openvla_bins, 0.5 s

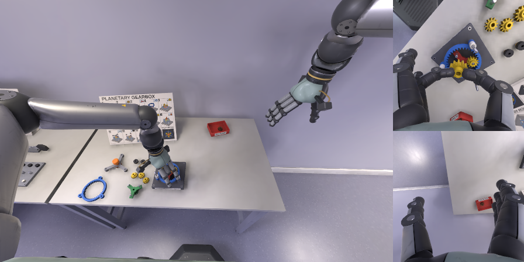R 337 -44 516, 0 69 73, -100 -2 2, 126, tips 0 -75 145, 23 74 147, 0 74 147, -23 74 147. L -154 179 674, 1 70 72, -71 -50 50, 11, tips 0 15 128, 23 -78 145, 0 -14 130, -23 -77 145. Base. Camera 743, 0 -68 -73

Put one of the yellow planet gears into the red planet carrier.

128 128 128 128 128 128 255 128 128 128 128 128 128 128 128 128 128 128 128 134 152 154 128 126 126 0 128 128 128 128 128 128 128 128 128 128 128 128 128 128 128
